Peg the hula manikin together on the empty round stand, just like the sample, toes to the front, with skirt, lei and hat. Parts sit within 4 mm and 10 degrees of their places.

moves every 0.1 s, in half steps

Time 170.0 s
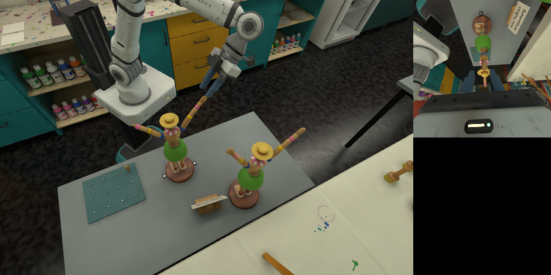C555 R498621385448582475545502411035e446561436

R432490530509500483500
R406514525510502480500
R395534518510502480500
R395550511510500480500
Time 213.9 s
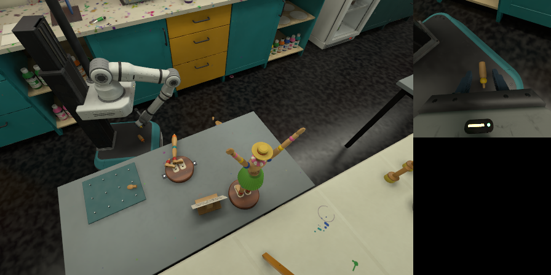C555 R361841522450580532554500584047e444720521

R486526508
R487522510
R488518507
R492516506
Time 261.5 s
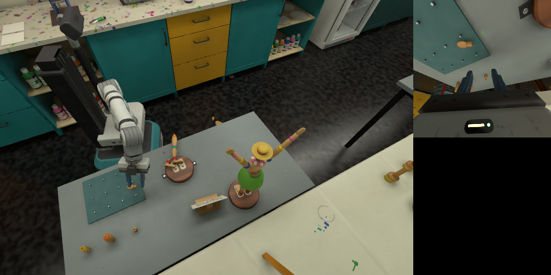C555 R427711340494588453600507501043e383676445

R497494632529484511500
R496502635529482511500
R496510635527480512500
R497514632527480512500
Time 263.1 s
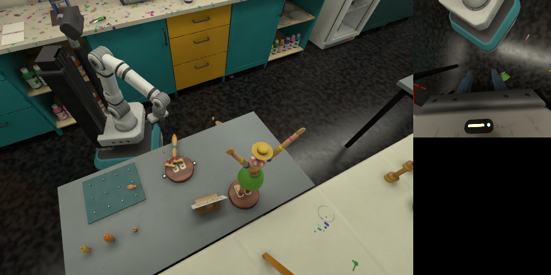C555 R425748443467594501565522573043e367661484

R510596581514476512500
R512596580516480510500
R513598579515484509500
R516600576515486509500
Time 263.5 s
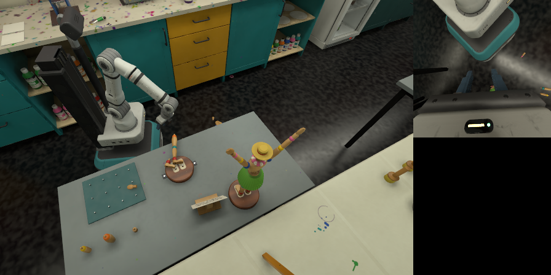C555 R427766458460591505552519583043e379664483

R518600575516490508500
R518600572515494506500
R519602569515498506500
R519606569515502506500
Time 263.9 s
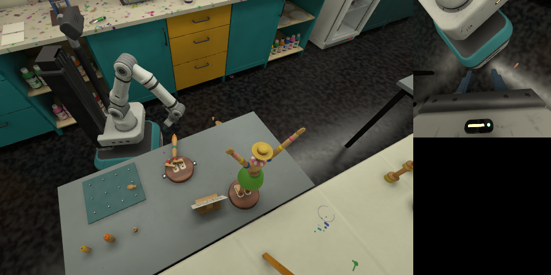C555 R431791476453587512545512588043e398671482

R519606566515506506500
R519606564515510506500
R521608560513514507500
R523610558513518507500
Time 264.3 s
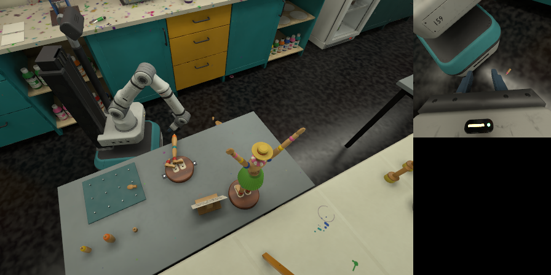C555 R435815491449582524550506586043e420685483

R522612557513522507500
R521614552512526506500
R523616548511528507500
R523618546511530507500
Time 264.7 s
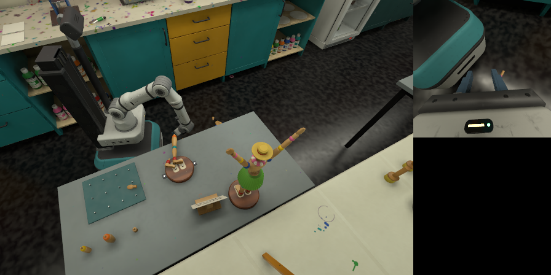C555 R439839502449576540564502577043e438707483

R525620542509532505500
R524620537509532505500
R524620534508534504500
R523620533508536504500
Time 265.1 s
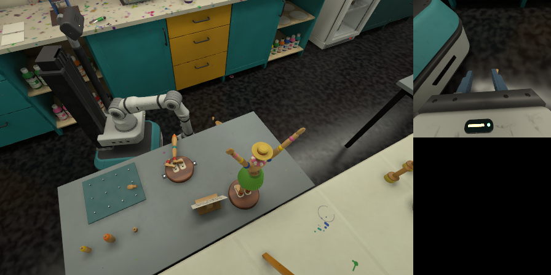C555 R443862510454571554578502563043e450733481

R523622530508536504500
R522624528507534502500
R518618526507532499500
R514610525506526498500
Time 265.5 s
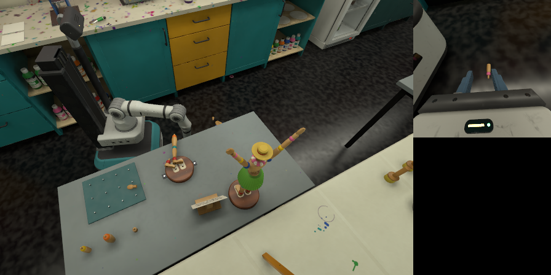C555 R448891518469565569592501540043e454761479

R509588521503518498500
R502562519502510499500
R503532510
R502510503
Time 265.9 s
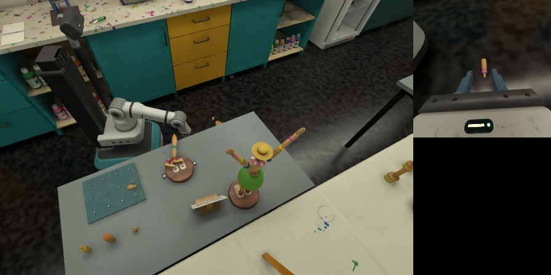C555 R448905522475564573595500532043e453775481

hold
hold
R498510514
R495520526499502498500
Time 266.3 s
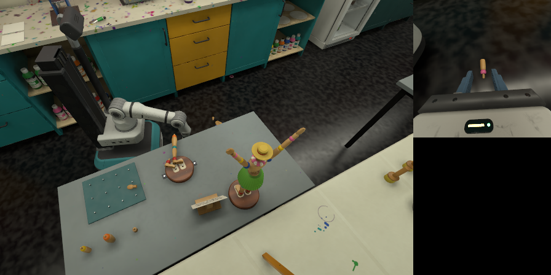C555 R448907524476564573595500532043e453776482

R493526531
R494524528
R491524525
R492520522
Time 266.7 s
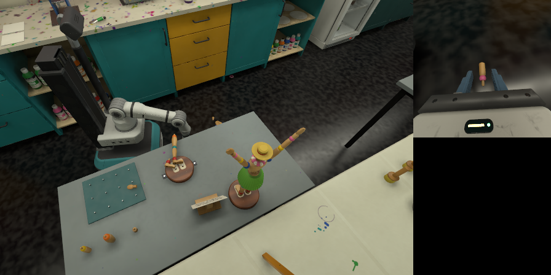C555 R447911529476565573595500531043e452781487

R492518522
R495514516
R497508510
hold
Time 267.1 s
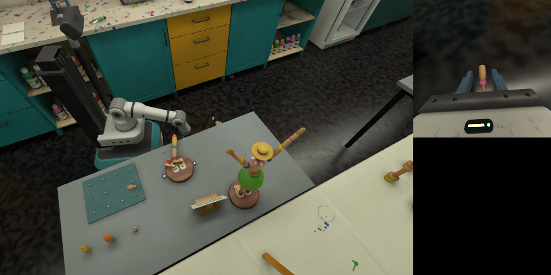C555 R446914533477565573595500531043e452784491

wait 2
R500502500500500500460
R500502500500500500460
R500502500500500500460
R497502500500500500462
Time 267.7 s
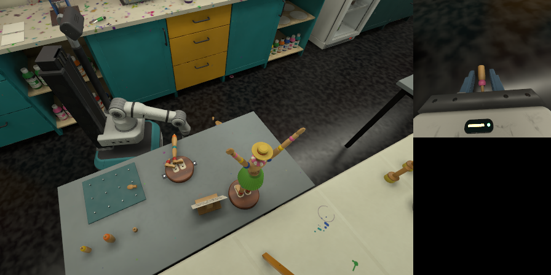C555 R446914533477565573595499531029e452784491

hold
hold
hold
hold
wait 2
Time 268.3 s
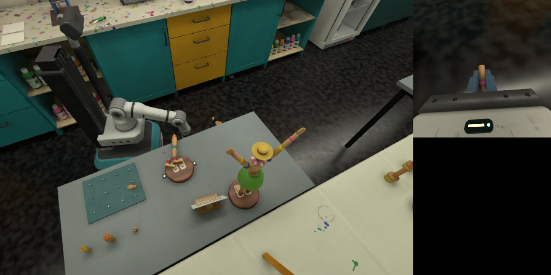C555 R446915533477564573595499531015e452784490

R498480501
R498454501501498502500
R505426503503494500500
R507406505506488501500
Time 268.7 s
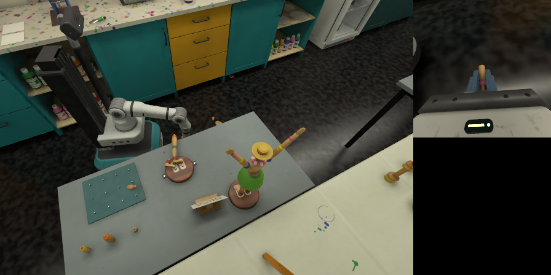C555 R446903533475564573594499534015e453775491

R509388508508482501500
R511378507511478501500
R514374502513476500500
R518374496510476500500
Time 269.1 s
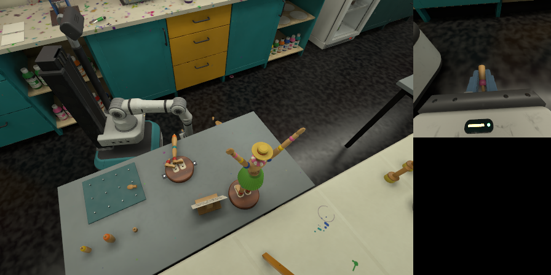C555 R449877534464559572588495548015e454754492

R519374488508476501500
R519376482507476499500
R520378477506478498500
R522378473503480498500
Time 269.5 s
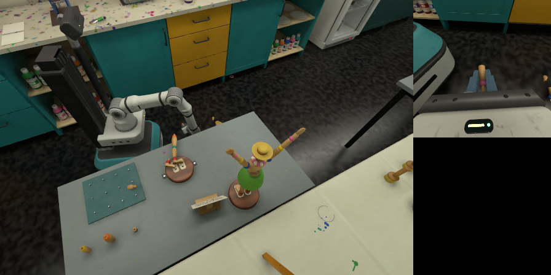C555 R453850530453556568579492561015e450732491

R524380466499482496500
R525384460496482495500
R526386455495484494500
R527390451494488492500
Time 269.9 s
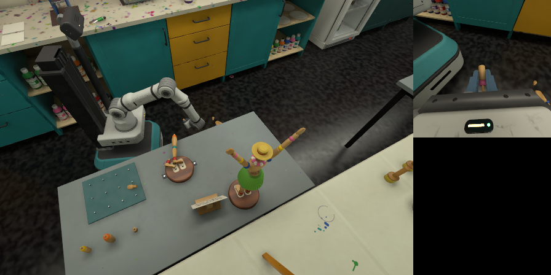C555 R458825521448561560570491571015e442712489

R528392448493492491500
R528394445491492489500
R528394442489496489500
R529396439489498489500
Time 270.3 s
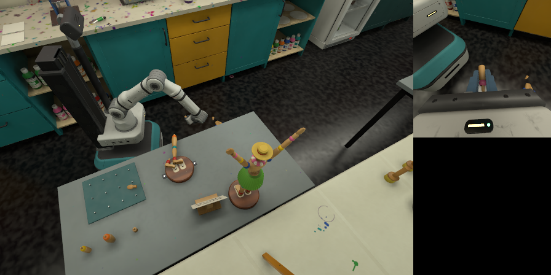C555 R464802509452570553567490574015e430695485

R529400437489500486500
R529402434488504484500
R529402429486506483500
R527404428488508481500
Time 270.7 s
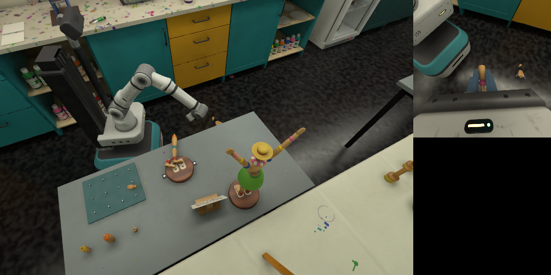C555 R470780493463580547568489573015e417683481

R526406426488508481500
R525408422487510480500
R526408419486512478500
R523410416487514477500
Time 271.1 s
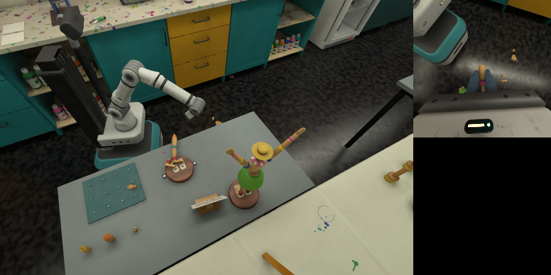C555 R476759476480589541572484568015e405675477

R521414413487514477500
R519416411487516477500
R517416408486516475500
R516420404484516477500
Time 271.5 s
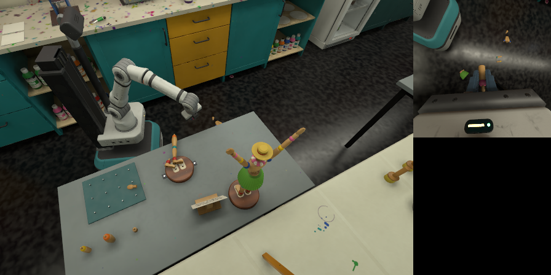C555 R479741456501594533576477561015e396671474

R512424399484516477500
R510428396484516477500
R507430393483516475500
R505434389482516476500
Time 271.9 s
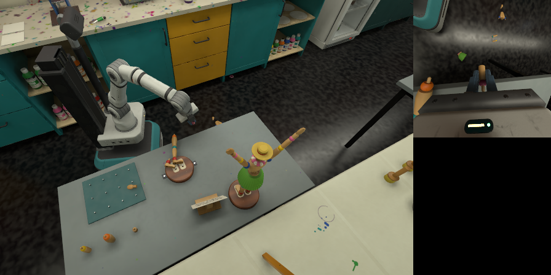C555 R481727436519596523578471555015e390669470

R500438386481516479500
R497444383480516480500
R493452381479514483500
R491456378479514483500
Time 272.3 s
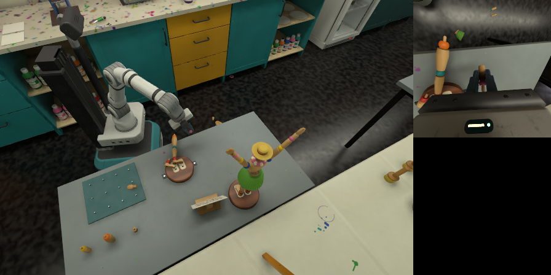C555 R480713408536593504580467550015e388670465

R486462374478514484500
R480468374477514487500
R476476374477514490500
R473484374475512491500
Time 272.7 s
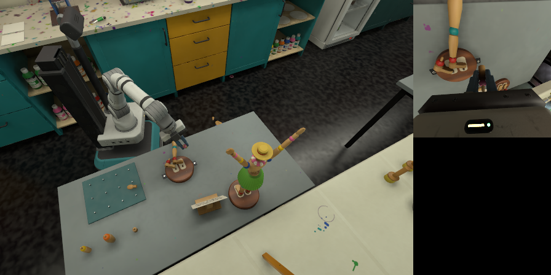C555 R476707384543589487582467548015e387672457

R469492372475510494500
R464498373476510496500
R460506377477512500500
R455512378477510503500
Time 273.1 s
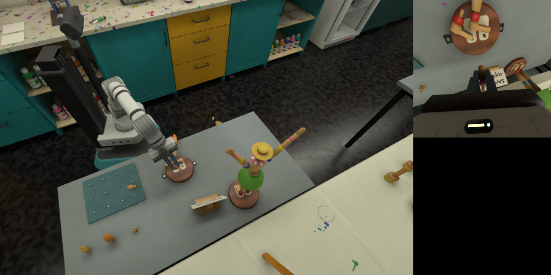C555 R467706353543584467585475546015e388677447

R454522379478508504500
R449528383479508506500
R447536387479508509500
R445544391480508510500
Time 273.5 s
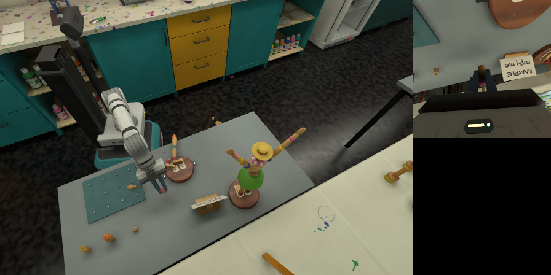C555 R455712328536580452589486544015e388684436

R447550399481506512500
R448552411483504514500
R458548434487502513500
R474540457492500509500
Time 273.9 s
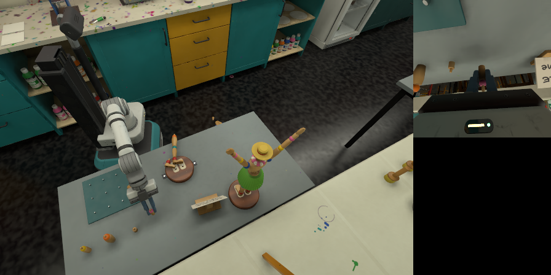C555 R445722311528577443590498543015e387691427

R487522480
hold
hold
hold
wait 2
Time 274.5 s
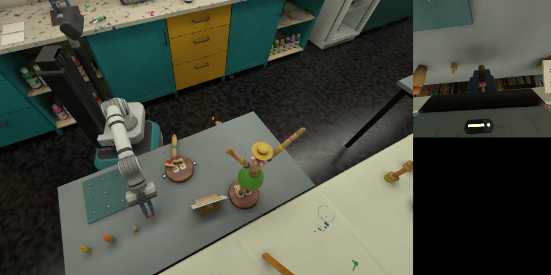C555 R444724309528577442590500543015e387692426

R500514500
R500526500502500499500
R502526499
R501520502
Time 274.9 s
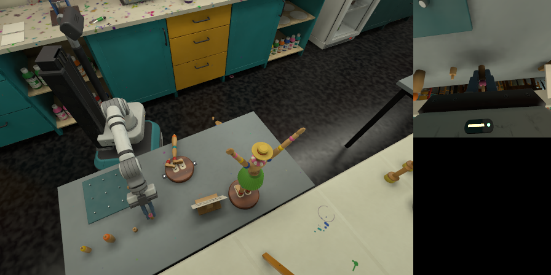C555 R444728309528577443590499543015e387692426

R501514502
R500506500
R500504500
hold
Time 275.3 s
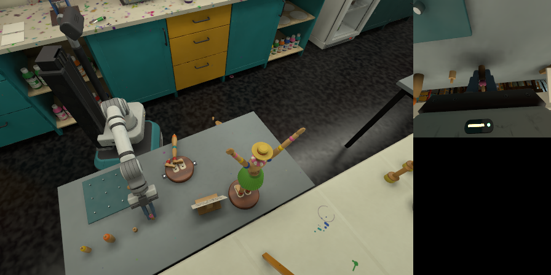C555 R444730309528577443590499543015e387692426

hold
R500502500
R500504500
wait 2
R500504500501500502529
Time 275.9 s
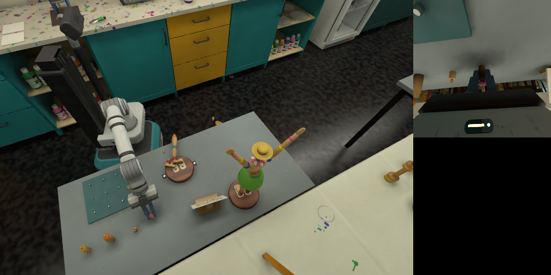C555 R444731309528577442590499543015e387691426

hold
hold
hold
hold
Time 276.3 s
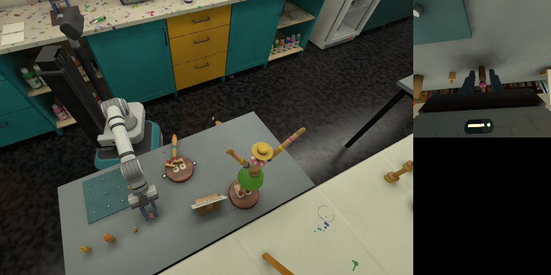C555 R444731309528577443590499543037e387692426

hold
hold
hold
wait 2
R491480515500500500489
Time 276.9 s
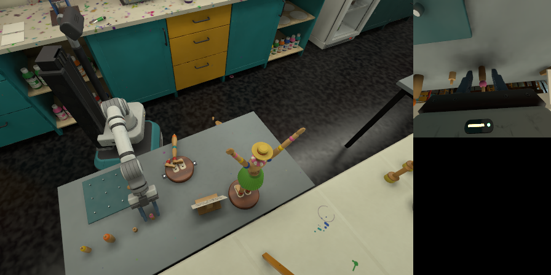C555 R444731309528577443590499543044e387692426

R485460530
R480446539500502497500
R477454538505504496500
R467464533514514489500
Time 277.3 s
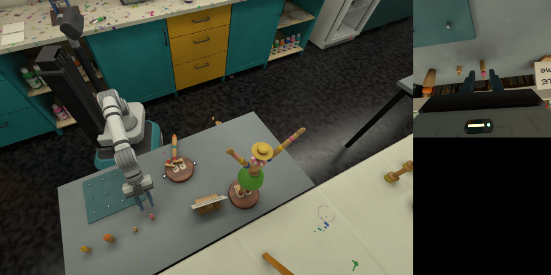C555 R439721318528578444591496540033e383684433

R461482525525526480500
R456492522532534473500
R453492521537540469500
R454492523540544466500
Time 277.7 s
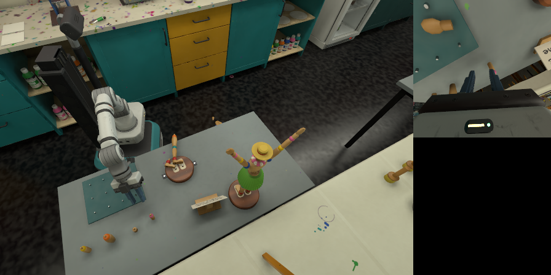C555 R431719322531583454595473515033e378681434

R460494524540544466500
R463492524540544466500
R464494523541544468500
R466494524542544470500
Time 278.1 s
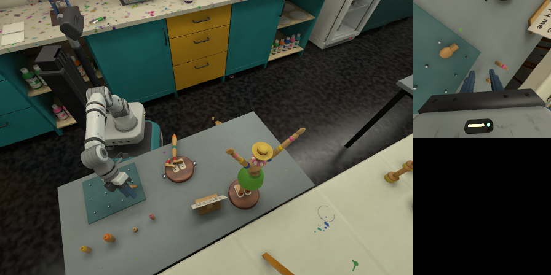C555 R422717328541586469580450468033e372680434

R466496524542542470500
R464498526543542471500
R465500527546540471500
R467502526548538470500
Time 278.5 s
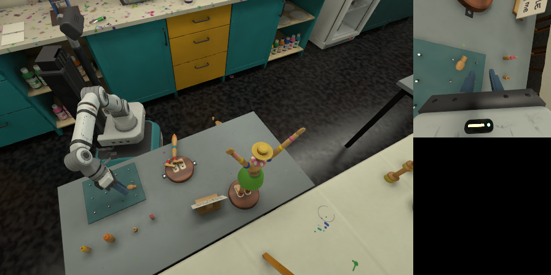C555 R414717333553583484553453429033e366679434

R466504524549538472500
R464506526550536473500
R464508526550534473500
R464512523550530473500
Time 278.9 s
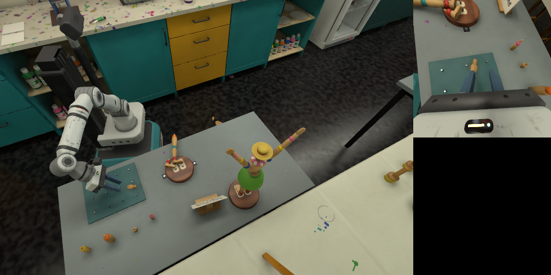C555 R407718338565576496526473407033e360679433

R468512517547526476500
R475514514538520480500
R485516510526512487500
R492510506513506495500
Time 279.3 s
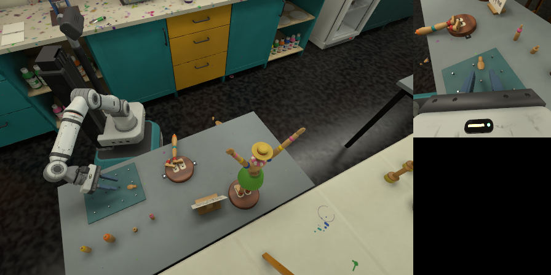C555 R402722341576565506508499400033e356680431

R498504501
hold
hold
R526498505500498500500
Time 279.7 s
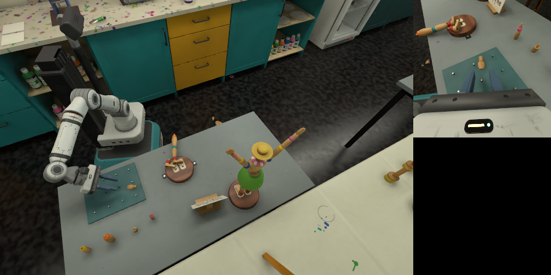C555 R402722342576565506508500400033e355680431

R551500511
R553510509499498498500
R539520505
R532526503
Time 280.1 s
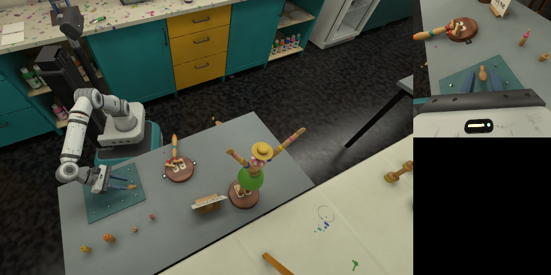C555 R412724343576564507509500400033e359680432

R531526504
R528524503
R525524503
R522520503
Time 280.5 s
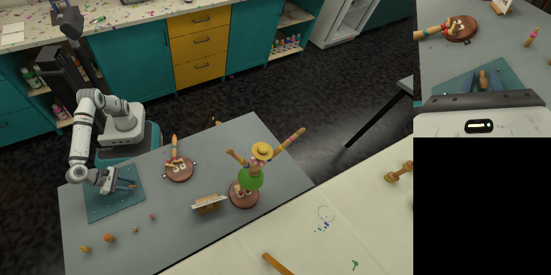C555 R419730344577564507509500400033e362680431

R520516502
R511508501
hold
hold
R499500498500500500467
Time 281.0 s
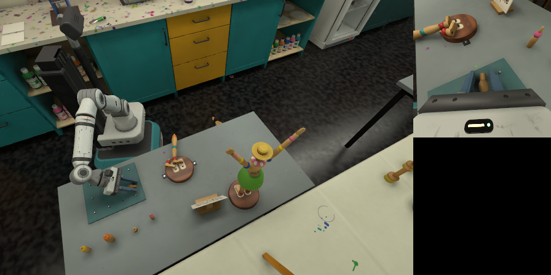C555 R421731344577564507509500400033e363680431

hold
R500500497
hold
R500500500
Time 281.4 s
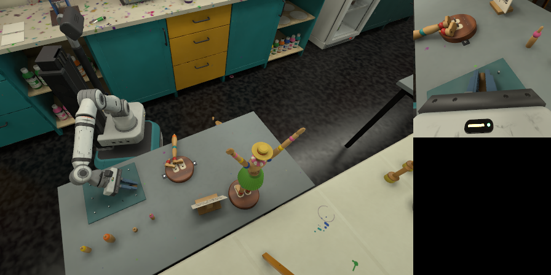C555 R421732344577564507509500400014e363681431

hold
hold
R500498497
R501496492
R500496487
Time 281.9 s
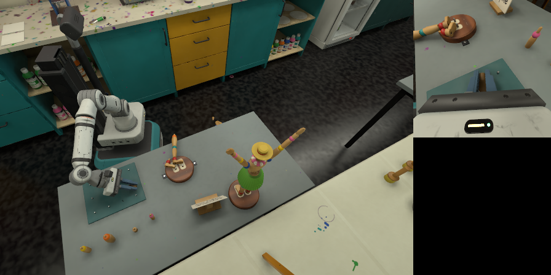C555 R421731343577564507509500400013e363681430

R500498484
R501502489
R502504493
hold
